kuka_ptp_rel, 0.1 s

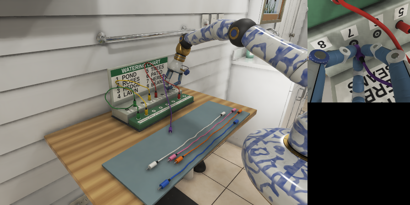R joints 7 62 3 44 19 68 -70, 727 15 87, 14 33 -93, 52 78 36, 9, tips 0 -12 145, 12 6 146, -11 5 146. Torso joints 517. Base. Camera -53 631 446, 76 -50 -42, -56 -83 -1

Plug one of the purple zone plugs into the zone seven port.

GRIP(0.0)
